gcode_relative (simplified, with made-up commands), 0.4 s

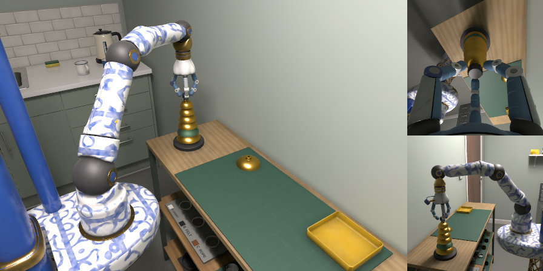R 529 287 241, 0 0 -100, 55 -84 0, 38, tips 0 -27 146, 23 13 147, -23 14 146. Base. Camera -52 -680 706, 49 71 -51, 81 -58 -3

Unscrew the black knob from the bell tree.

G91 G1 X-0.1 Y-0.2 Z-0.3 A0.3 B-0.5 C-47.9 S29.2
M100 (thumb) 0.0 4.2 0.0
M100 (index) -4.0 -1.9 0.2
M100 (middle) 3.1 -2.1 0.1
